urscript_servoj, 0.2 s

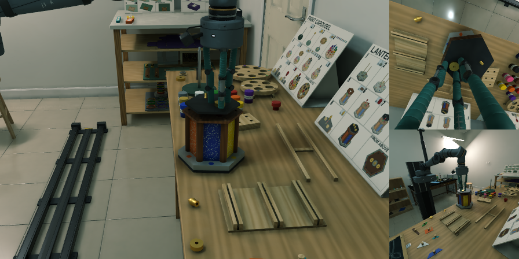R joints -5 -8 68 30 -30 98 -75, 719 132 1009, 1 0 -100, -85 52 0, 32. Torso joints 850. Base. Camera 569 -766 1360, 9 90 -43, 100 -10 0
servoj([-0.0826, -0.1477, 1.1867, 0.5271, -0.5175, 1.7070, -1.3151])
rq_move(192)
set_torso([0.850])
set_base([0.000, 0.000, 0.0000])

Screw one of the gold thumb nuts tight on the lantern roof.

servoj([-0.0598, -0.1825, 1.1694, 0.5634, -0.5100, 1.6737, -1.7763])
